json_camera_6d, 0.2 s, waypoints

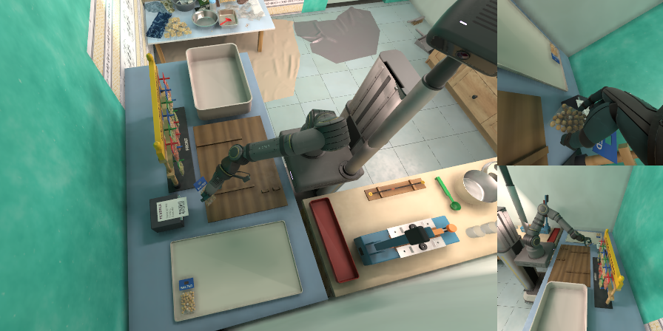R -157 114 940, -40 45 80, -58 56 -60, 31, tips 13 8 105, 12 67 106, 5 36 59. Base. Camera 1001, 3 -44 -90
{"arm": {"position": [-0.157, 0.114, 0.940], "rotation": [0.715, 0.699, -0.033, -0.575, 0.560, -0.596], "gripper": 0.031, "thumb": [0.013, 0.008, 0.105], "index": [0.012, 0.067, 0.106], "middle": [0.005, 0.036, 0.059]}, "base": [0.000, 0.000, 0.000]}

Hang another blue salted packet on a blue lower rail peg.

{"arm": {"position": [-0.178, 0.057, 0.966], "rotation": [0.761, 0.596, 0.257, -0.340, 0.703, -0.624], "gripper": 0.017, "thumb": [0.013, 0.011, 0.105], "index": [0.013, 0.065, 0.105], "middle": [0.005, 0.036, 0.059]}, "base": [0.000, 0.000, 0.000]}
